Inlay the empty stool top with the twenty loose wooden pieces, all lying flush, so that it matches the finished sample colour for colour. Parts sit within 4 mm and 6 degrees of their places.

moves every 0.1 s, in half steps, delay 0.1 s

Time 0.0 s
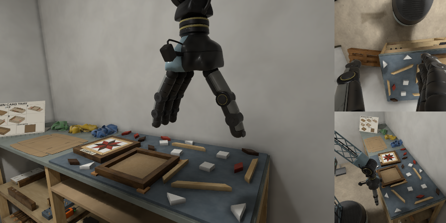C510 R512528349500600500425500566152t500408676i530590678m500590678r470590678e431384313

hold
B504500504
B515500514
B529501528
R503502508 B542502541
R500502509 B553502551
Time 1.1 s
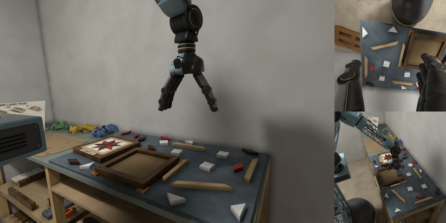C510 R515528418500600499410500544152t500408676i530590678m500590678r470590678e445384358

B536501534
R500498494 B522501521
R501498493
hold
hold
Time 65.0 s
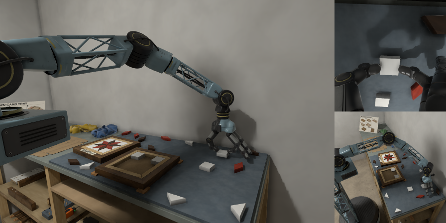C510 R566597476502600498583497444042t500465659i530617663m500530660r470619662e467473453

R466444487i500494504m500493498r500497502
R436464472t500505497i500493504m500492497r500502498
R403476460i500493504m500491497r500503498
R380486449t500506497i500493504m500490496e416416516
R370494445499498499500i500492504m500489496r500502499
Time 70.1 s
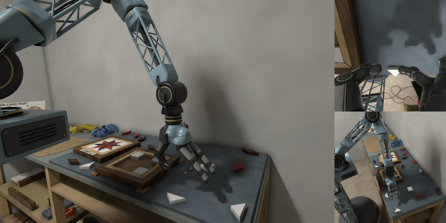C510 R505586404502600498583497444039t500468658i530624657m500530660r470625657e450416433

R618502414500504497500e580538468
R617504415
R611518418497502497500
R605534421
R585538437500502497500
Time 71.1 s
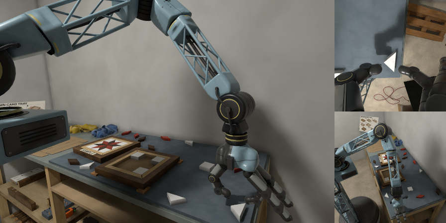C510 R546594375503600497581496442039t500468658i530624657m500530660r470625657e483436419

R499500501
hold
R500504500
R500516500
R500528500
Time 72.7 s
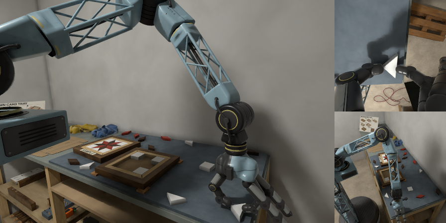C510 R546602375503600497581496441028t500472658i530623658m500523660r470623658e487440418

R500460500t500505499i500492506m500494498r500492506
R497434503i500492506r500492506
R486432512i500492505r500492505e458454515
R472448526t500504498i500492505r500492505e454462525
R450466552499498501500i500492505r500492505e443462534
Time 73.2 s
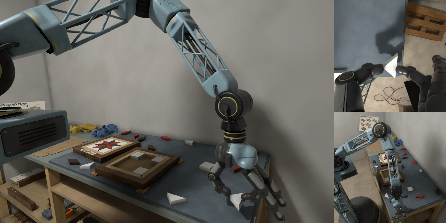C510 R545591375504600497581495441028t500472658i530611668m500523660r470611668e481433419

R431476572i500492505r500492505e433462541
R414488587500498500500i500492505r500492505e426466546
R409496593500498500500i500492504r500493503e425470547
R406502593e423476546
R408500594499498501500e422478544
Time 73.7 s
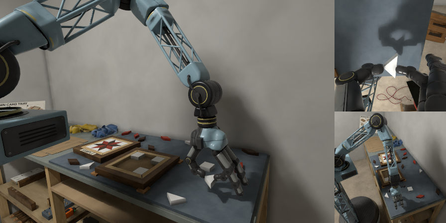C510 R527586394504600497582495443028t500472658i530599675m500523660r470599675e464423429

R406500596i500498501r500497501e420480543
R406500596501496501500e418484543
R406502593e415488540
R408500594
R408502594499498501500
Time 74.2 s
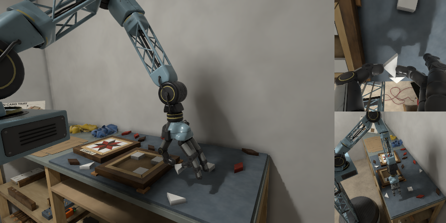C510 R503586418504600497583495444028t500472658i530595676m500523660r470595676e443418440

R409508593
R412522587501498501500
R421528577501498501500e441516533
R445526555e457518528
R466518536e475514518
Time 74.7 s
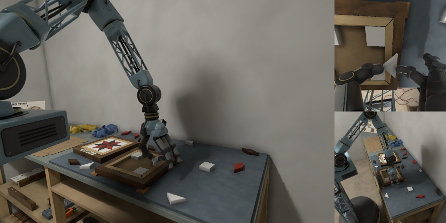C510 R480589441504600497584495445028t500472658i530595676m500523660r470594676e422419449

R486510515e494506506
hold
hold
R499498501
R500500500
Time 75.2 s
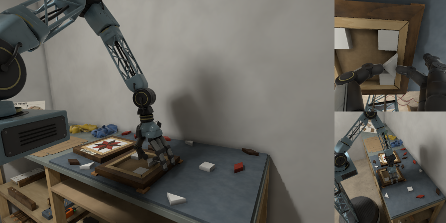C510 R476592445504600497584495446028t500472658i530595676m500523660r470594676e418421452

R503506500500498500500
R503510500
R501510499
R500508500
R500508500
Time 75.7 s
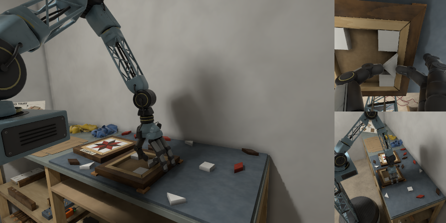C510 R476594445504600497584495446028t500472658i530595676m500523660r470594676e420422452

R500510500
R501510499
R501510499
R501508499
R501508499t500503499m500496499
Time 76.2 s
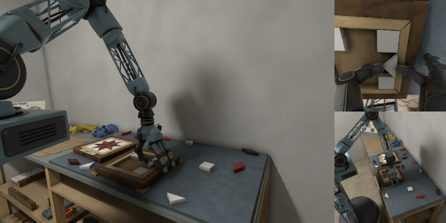C510 R476596445504600497584495446028t500472658i530595676m500523660r470594676e422424453

R501506499t500501500m500499500
Rt500499500m500501500
hold
Rt500498500m500502500
Rt500497500i500510495m500504500r500510495
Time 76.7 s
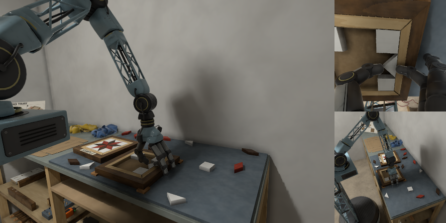C510 R477597445504600497584495446029t500472658i530595676m500524660r470594676e423424453

Rt500498500i500517491r500520489
Rt500499500i500519489r500518490
R500494500i500516489r500515490
R499476499t500498500i500512491m500502500r500512491
R503458491500494500500i500510492r500510492
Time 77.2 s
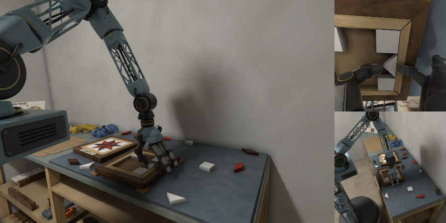C510 R477597445504600497584495446034t500470658i530614666m500527661r470614666e423424453

R511450474500478500500r500507494
R519456457500462500500i500503497
R525472441500452500500e551458446
R527486434500448500500i500501499
R525492433499446501500i500504496r500501500
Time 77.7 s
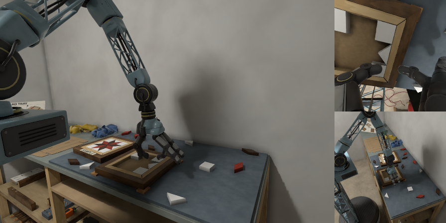C510 R480587437505600498594495468038t500468658i530622659m500529661r470624657e426413443

R525494436500450500500
R523498439500452500500i500504496
R524500440500454500500e564486442
R524500443499454501500e559490443
R523500444499456501500i500504496e562490435
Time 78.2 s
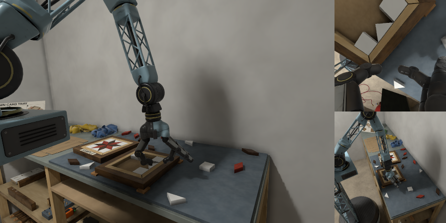C510 R486586421505600500599495513038t500468658i530622659m500529661r470625657e446407426

R523502444500456500500e566490428
R523504444500456500500i500503497e563492425
R520504447500458500500e559494424
R521508446500458500500e557500425
R521516443500456500500e560508425
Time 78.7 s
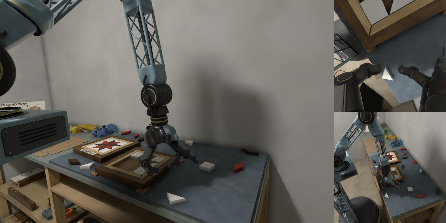C510 R492587407504600502586496550038t500468658i530621660m500529661r470625657e462405407

R523522441501454501500e565516423
R524526443501454501500
R521526449500458500500i500503497
R516524457500466500500
R509514476500480500500
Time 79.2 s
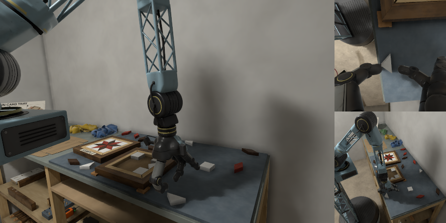C510 R497592393502600503559496580038t500468658i530621660m500529661r470625657e479409387

R504506490i500503497
hold
R500500500500500500500
R500500500i500503497
R500512500
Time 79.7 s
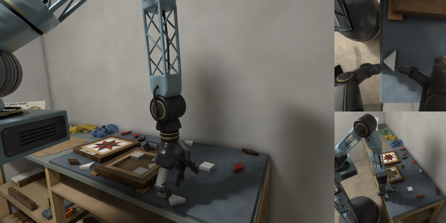C510 R499594389502600503552496585038t500468658i530619662m500529661r470625657e482410382

R499526501i500503497
R500534500i500503497
R500530500t500502500i500507494m500498500
R500520500t500505500m500495500
R499512499t500505500m500494500
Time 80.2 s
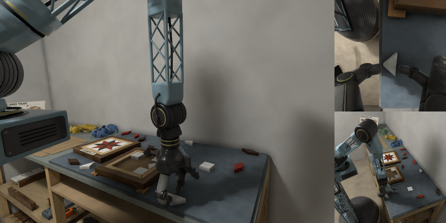C510 R499600390502600503552496585038t500468658i530617663m500529661r470625657e489416377

R500506500t500505500m500494500
Rm500494500
Rt500499500m500498499
Rt500501498i500499501m500495497r500497502
Ri500495504r500494505
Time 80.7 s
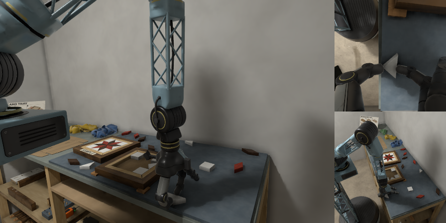C510 R499602390502600503552496586029t500472658i530623658m500524661r470625657e491418375

Rt500503499i500493506m500494498r500493506
R500498500i500493506m500494498r500492506
R500476500t500504499i500492506r500492506
R500446500i500493505m500493497r500492506
R496432510t500505498i500494504r500492505
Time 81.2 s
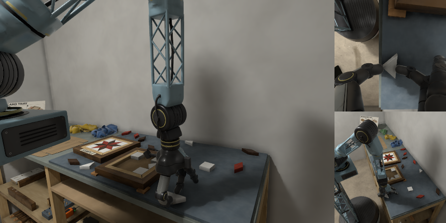C510 R499599389502600504552496585028t500471658i530613666m500523660r470614666e489416376

R492440523i500493504r500492505
R484456548i500493504r500492505e429466584
R474470577i500493504r500492505e433478585
R462482604i500493504r500493504e437490589
R456494619e440498589
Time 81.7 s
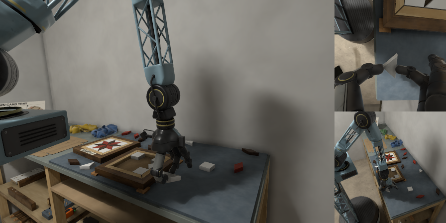C510 R495586401502600504552496585028t500472658i530604672m500523660r470602674e471404394

R456500624i500495502e444504585
R456500624500502500500e444508579
R456500624i500497501r500499500e444508574
R455500623i500497501e444510568
R458502623r500498500e448512564
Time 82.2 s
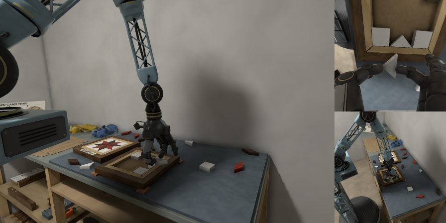C510 R483586433502600503553496585028t500472658i530597675m500523660r470598675e455405416

R458502623i500498501r500497501e445516564
R458512620500502500500e445526569
R459524616e448536572
R467528593e459538560
R478524561
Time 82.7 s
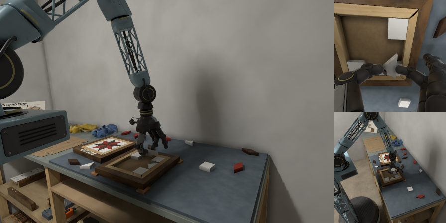C510 R473589464502600502553497584028t500472658i530595676m500523660r470595676e440411435

R488514533
hold
hold
hold
hold
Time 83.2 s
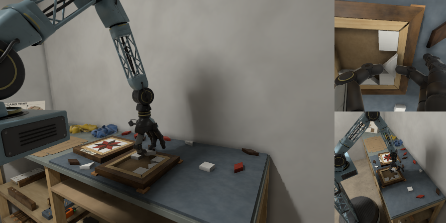C510 R471592470502600502553497584028t500472658i530595676m500523660r470595676e436415441

hold
R501504501
R501508501499502501500
R501510501
R501510501
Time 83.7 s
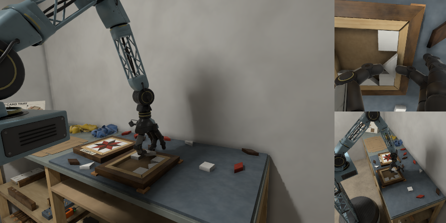C510 R471593470502600502554497584028t500472658i530595676m500523660r470595676e436416441

R500508500
R500508500
R500508500
R501510501
R501510501
